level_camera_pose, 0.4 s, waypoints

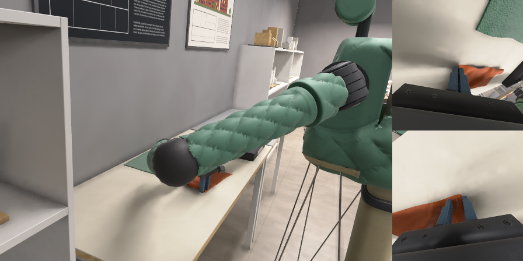R 85 604 1190, -3 100 6, -59 3 -80, 24. L -16 596 1228, 35 85 39, 30 -50 81, 2. Base. Camera 618, 2 28 96, 100 -8 0
R521651548497600506441503420024 L496649557535585539530450581002 B500500500

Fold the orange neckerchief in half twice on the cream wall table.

R522651549498600505441503420016 L496649557535585539530450581000
